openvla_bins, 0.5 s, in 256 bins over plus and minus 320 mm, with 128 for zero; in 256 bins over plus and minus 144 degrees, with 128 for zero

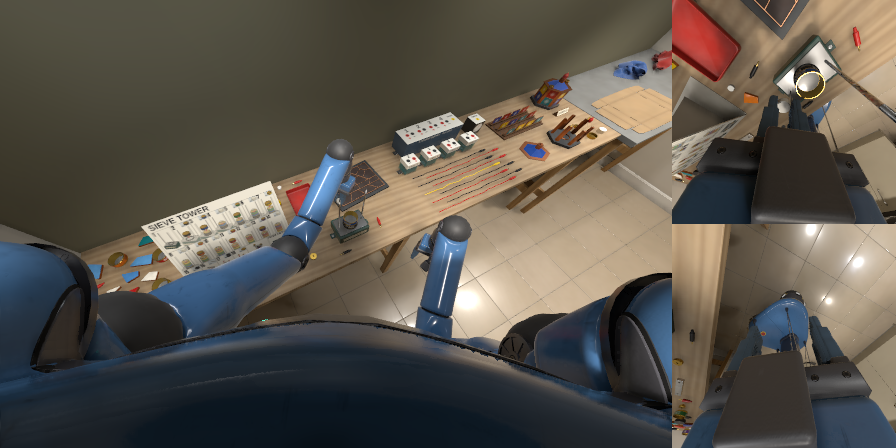R 309 123 779, 0 49 87, 88 41 -23, 69. L 12 -94 834, 0 49 87, 87 43 -24, 19. Base. Camera 883, 0 -48 -88

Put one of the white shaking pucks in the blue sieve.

128 128 128 128 128 128 186 145 146 145 128 126 126 0 128 128 128
